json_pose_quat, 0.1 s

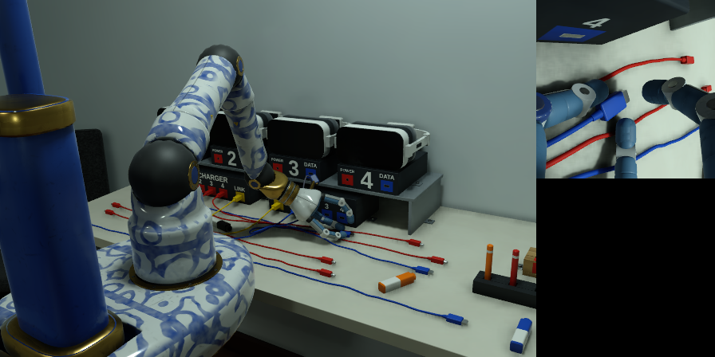R 609 -22 26, 43 -70 -58, -56 -70 43, 32, tips 0 -24 146, 20 12 146, -21 12 146. Base. Camera -518 -651 612, 75 57 -33, 59 -81 -6
{"arm": {"position": [0.609, -0.022, 0.026], "rotation": [0.326, 0.865, -0.203, 0.324], "gripper": 0.032, "thumb": [0.000, -0.024, 0.146], "index": [0.020, 0.012, 0.146], "middle": [-0.021, 0.012, 0.146]}, "base": [0.000, 0.000, 0.000]}

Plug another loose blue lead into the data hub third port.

{"arm": {"position": [0.609, -0.021, 0.022], "index": [0.021, 0.012, 0.146]}}
